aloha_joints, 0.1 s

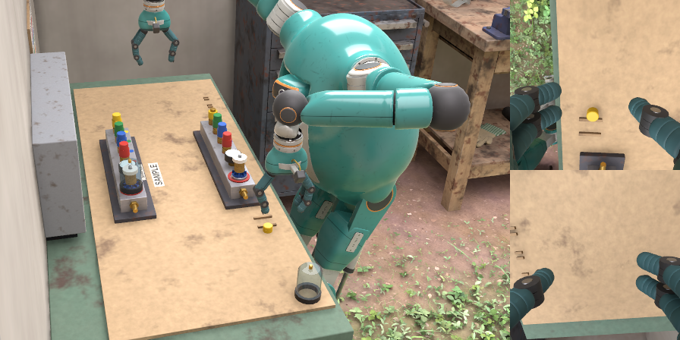R joints 131 92 -107 111 112 -86 48, 421 -336 201, 0 0 -100, 99 -14 0, 74, tips 0 -46 145, 12 45 146, -12 45 147. L joints 95 111 -78 124 -74 83 28, 345 400 141, 0 -1 -100, 99 -11 0, 60, tips 0 39 146, 12 -38 147, -12 -38 147. Torso joints 458. Base. Camera 909 1496 973, -35 -78 -52, -92 39 5
[1.657, 1.934, -1.364, 2.165, -1.289, 1.440, 0.482, 0.48, 0.000, 0.039, 0.146, 0.012, -0.038, 0.147, -0.012, -0.038, 0.147, 2.283, 1.610, -1.861, 1.929, 1.962, -1.499, 0.833, 0.59, 0.000, -0.046, 0.145, 0.012, 0.045, 0.146, -0.012, 0.045, 0.147, 0.458, 0.000, 0.000, 0.000]

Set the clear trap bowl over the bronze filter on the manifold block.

[1.596, 2.012, -1.384, 2.032, -1.280, 1.420, 0.257, 0.48, 0.000, 0.040, 0.146, 0.012, -0.038, 0.147, -0.012, -0.038, 0.147, 2.284, 1.609, -1.861, 1.929, 1.962, -1.499, 0.834, 0.59, 0.000, -0.046, 0.145, 0.012, 0.045, 0.146, -0.012, 0.046, 0.146, 0.458, 0.000, 0.000, 0.000]
